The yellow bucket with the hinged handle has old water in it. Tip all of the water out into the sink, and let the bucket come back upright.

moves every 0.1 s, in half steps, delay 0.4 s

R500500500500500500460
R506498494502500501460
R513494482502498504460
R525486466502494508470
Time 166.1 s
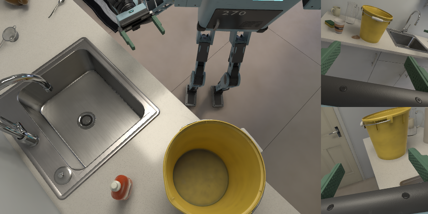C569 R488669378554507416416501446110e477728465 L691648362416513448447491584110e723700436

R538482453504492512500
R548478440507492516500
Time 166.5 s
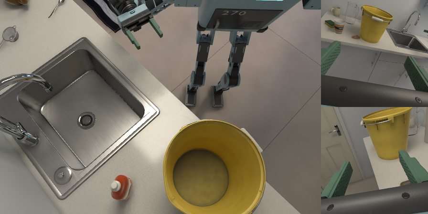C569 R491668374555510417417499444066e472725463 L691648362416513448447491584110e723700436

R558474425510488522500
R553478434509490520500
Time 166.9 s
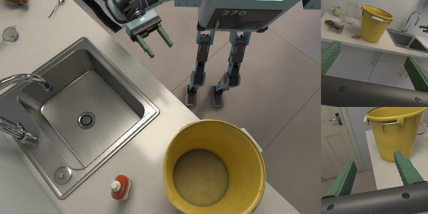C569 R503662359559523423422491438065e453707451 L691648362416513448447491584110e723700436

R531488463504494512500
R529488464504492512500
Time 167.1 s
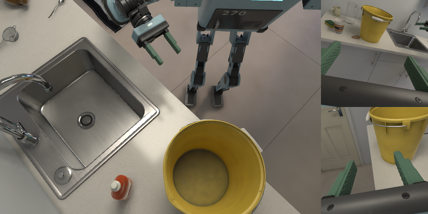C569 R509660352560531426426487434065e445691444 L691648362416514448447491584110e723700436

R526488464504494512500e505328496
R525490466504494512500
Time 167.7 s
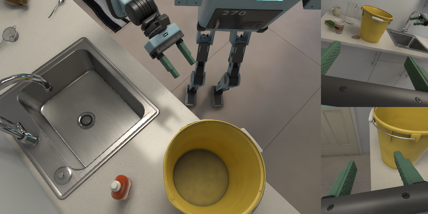C569 R519656339559546433434480428065e442644439 L691648362416513448447491584110e723700436

R550490439511484528500
R548492443511486528500e565448415
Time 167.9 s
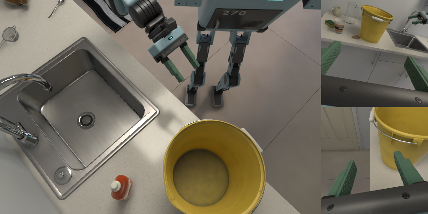C569 R521655336558549435436479426065e445633435 L691648362416514448447491584110e723700436

R539494451511486528500e563462421
R533498457513484529500e566466428
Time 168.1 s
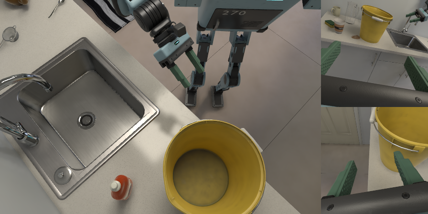C569 R525654329556557440442476422065e452623426 L691648362416514448447491584110e723700436

R531500460511484528500e567470435
R529506464511486528500e563484437
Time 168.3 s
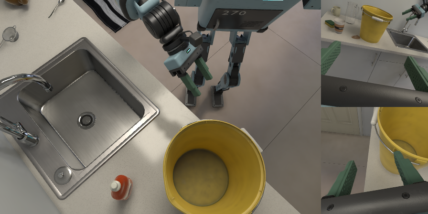C569 R531653323553566447449474418065e459616416 L691648362416514448447491584110e723700436

R523508469510488527500e554498441
R518512474510488522500e547504449
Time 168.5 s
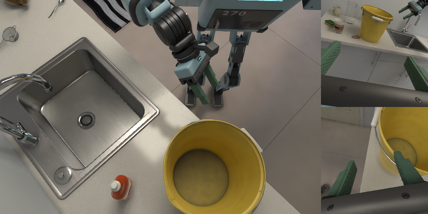C569 R534652318548574453457473414065e466612408 L691648362416514448447491584110e723700436

R515512479504494512500e530508462
R515514483e511516474
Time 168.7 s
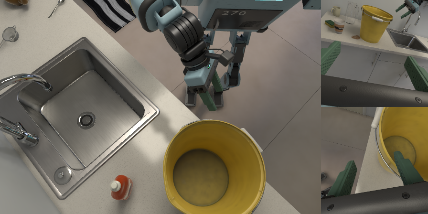C569 R538653314542581460465473410065e474610401 L691648362416514448447491584110e723700436

R508512491e502514485
R502504497500500500500
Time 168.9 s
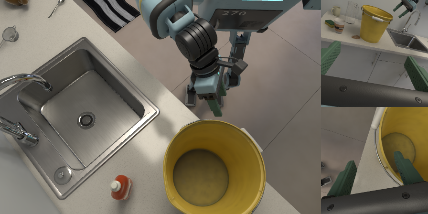C569 R540654311536586465472474408065e479611395 L691648362416513448447491584110e723700436

R500498500
hold
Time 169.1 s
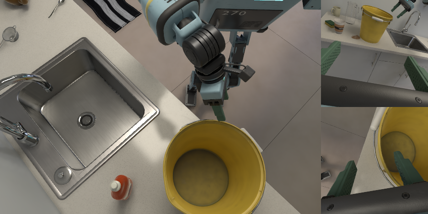C569 R542656308535587466472474407065e480613392 L691648362416514448447491584110e723700436

hold
hold
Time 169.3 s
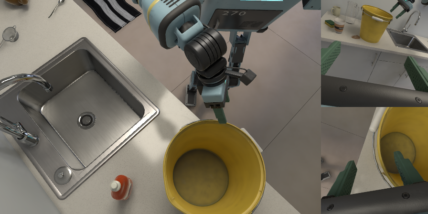C569 R542656308535587465473474407065e480613391 L691648362416514448447491584110e723700436

R500508496500500500497
R502518492
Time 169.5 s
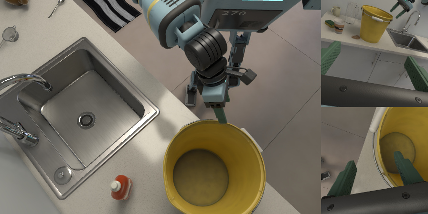C569 R542656308535587465473474407065e480613392 L691648362416513448447491584110e723700436

R505534487e499520483
R509548482e496532475
R508556479e498536473
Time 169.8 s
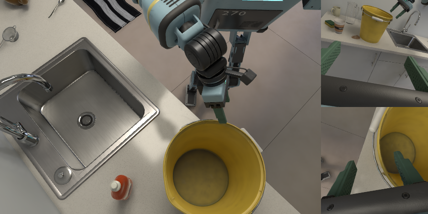C569 R542656308535587465473474407064e480614391 L691648362416513448447491584110e723700436

R510558480500500500493e501538470
R513556482e499540474
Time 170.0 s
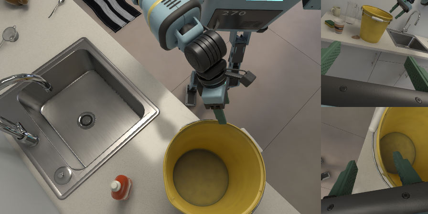C569 R543660307535587465473474407062e480615390 L691648362416513448447491584110e723700436

R514550485500500500481e501538475
R509536489e498530485
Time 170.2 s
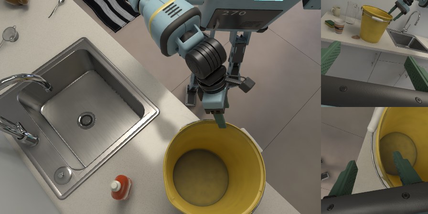C569 R543665305535587466473474407062e480619386 L691648362416513448447491584110e723700436

R507524492e501522487
R504512498
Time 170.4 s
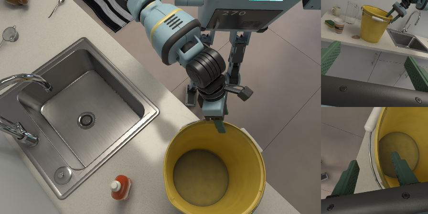C569 R544671303535587466473474407055e480624383 L691648362416514448447491584110e723700436

hold
hold
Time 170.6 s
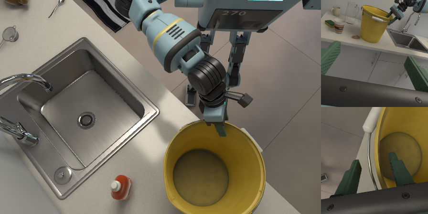C569 R546677301535587466473475407036e480627381 L691648362416513448447491584110e723700436

R498498499500500500464
hold
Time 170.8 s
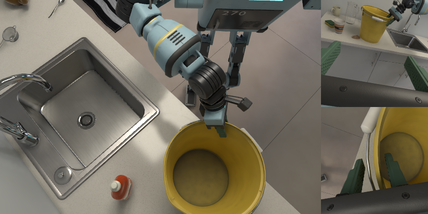C569 R546679300535587466473475407036e480629380 L691648362416514448447491584110e723700436

R500500500
hold
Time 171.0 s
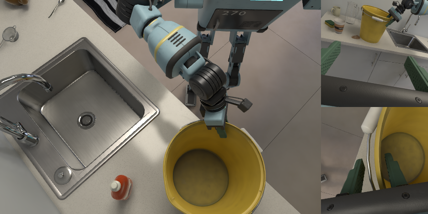C569 R547679301535587466473474407036e480629381 L691648362416513448447491584110e723700436

hold
hold
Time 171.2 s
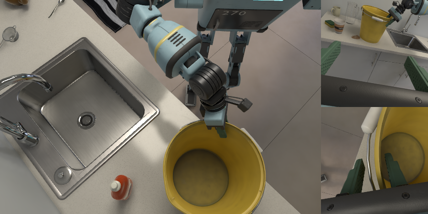C569 R546679300535587466473474407028e480629381 L691648362416513448447491584110e723700436

hold
R501496498497500501500
